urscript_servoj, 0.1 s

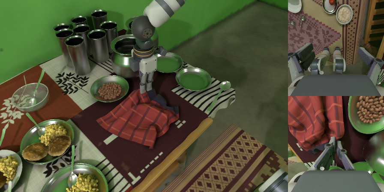R joints 114 103 61 90 -86 -51 -9, 219 -590 69, 0 1 -100, -11 -99 -1, 2. L joints 126 -3 66 99 88 66 -79, 337 -65 131, 0 0 -100, 0 -100 0, 120. Torso joints 249. Camera 553 -131 612, -40 -56 -72, -80 60 -2
servoj([1.9832, 1.8021, 1.0678, 1.5697, -1.5077, -0.8897, -0.1564]) # right
rq_move(250) # right
servoj([2.2029, -0.0463, 1.1537, 1.7247, 1.5405, 1.1515, -1.3712]) # left
rq_move(0) # left
set_torso([0.249])

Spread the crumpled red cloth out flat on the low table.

servoj([1.9967, 1.7523, 1.0176, 1.4182, -1.4039, -0.8656, -0.4922]) # right
rq_move(255) # right
servoj([2.2034, -0.0460, 1.1538, 1.7260, 1.5399, 1.1514, -1.3702]) # left
